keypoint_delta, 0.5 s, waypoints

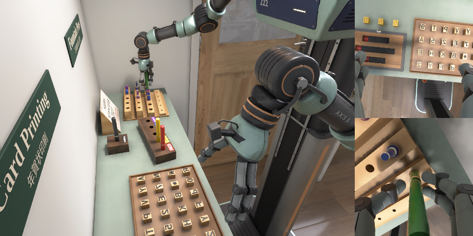R -166 548 1133, 1 100 2, 35 -2 94, 22, tips 0 -20 145, 12 19 146, -12 19 146. L 79 356 300, -35 93 -11, -30 0 96, 126, tips 0 75 145, 12 -74 147, -12 -74 147. Base. Camera 625, 0 56 83, 100 0 0

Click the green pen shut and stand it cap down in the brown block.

R501513499500501505497501497t500502500i500498500m500497500 L500500500500500500500501500 B500500500
